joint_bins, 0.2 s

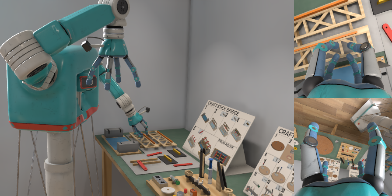R joints 67 92 -28 121 -61 113 145, 309 -371 480, 0 0 -100, 0 100 0, 126, tips 0 -73 123, 72 0 123, 0 72 123, -72 0 123. L joints -28 85 -21 117 -163 36 27, 278 548 70, 50 18 -85, 74 -60 31, 30, tips 0 22 123, 21 0 123, 0 -21 123, -21 0 123. Torso joints 567. Base. Camera 542 -1416 633, -12 98 -18, 99 13 2

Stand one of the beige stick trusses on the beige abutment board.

128 128 128 128 128 128 128 255 128 128 128 128 128 128 128 128 128 128 128 128 108 104 154 124 125 129 113 61 128 128 128 128 128 128 128 128 128 128 128 128 128 128 128 128
